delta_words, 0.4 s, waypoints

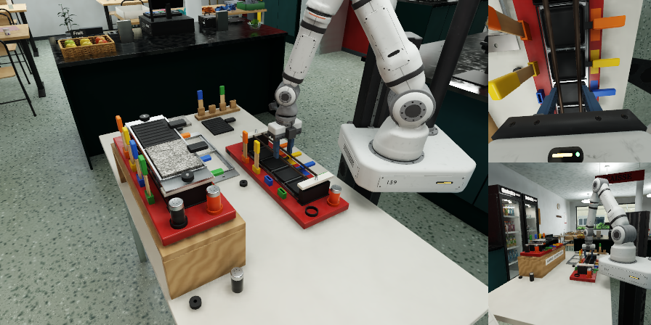R 138 609 970, 0 100 -1, 87 0 50, 47. Base. Camera 719, 0 56 83, 100 0 0

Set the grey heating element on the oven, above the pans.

R left 1 down 2 tipaway 0 close 10 B500500500
